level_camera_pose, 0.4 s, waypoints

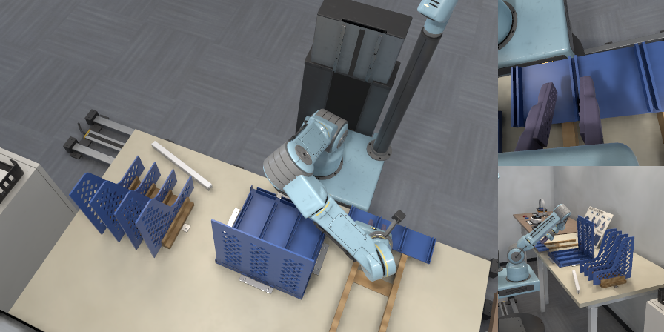R 370 1189 499, 33 61 72, 91 0 -41, 26. Base. Camera 1252, -1 86 51, 100 1 0
R592797375533561572591500459026 B500500500

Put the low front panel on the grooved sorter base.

R591804376534562571591500458026
